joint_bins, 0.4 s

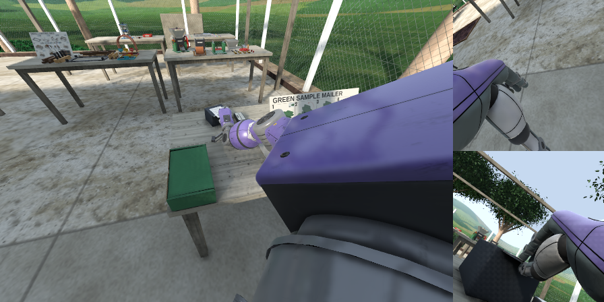R joints 79 57 -95 43 -40 -56 155, 578 -692 858, 60 -65 -47, 32 -35 88, 3, tips 15 37 124, 21 54 126, 4 56 125, -12 58 121. L joints 69 83 -49 131 58 -60 41, 436 275 917, -4 1 -100, -98 21 4, 96, tips 15 12 123, 21 -105 125, 4 -106 125, -12 -106 122. Torso joints 405. Base. Head -57 43. Camera 140 -69 1291, 40 -62 -68, -84 -54 0

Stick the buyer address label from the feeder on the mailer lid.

128 128 128 128 128 128 128 0 129 137 124 127 122 125 128 126 126 128 121 128 128 128 128 128 128 128 128 255 128 128 128 128 128 128 128 128 128 128 128 128 128 128 128 128 128 128
